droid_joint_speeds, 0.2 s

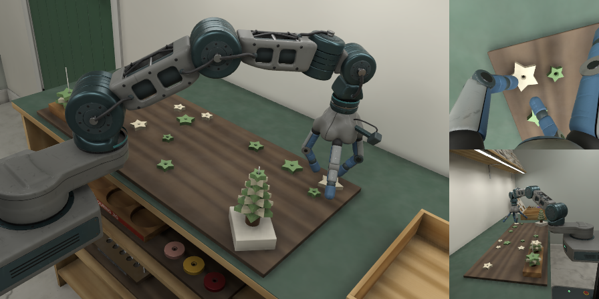R joints 2 39 53 49 1 78 -164, 610 -351 55, -1 1 -100, -51 86 1, 34, tips 0 -26 157, 124 0 138, 0 27 157, -124 0 139. Torso joints 565. Base. Camera -202 -710 639, 64 54 -54, 67 -74 6

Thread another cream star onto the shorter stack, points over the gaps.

[0.21, -0.22, 0.23, -0.21, 0.00, -0.01, 0.00, 0.79, 0.000, 0.000, 0.000, 0.000, 0.000, 0.000, 0.000, 0.000, 0.000, 0.000, 0.000, 0.000, 0.000, 0.000, 0.000, 0.00]
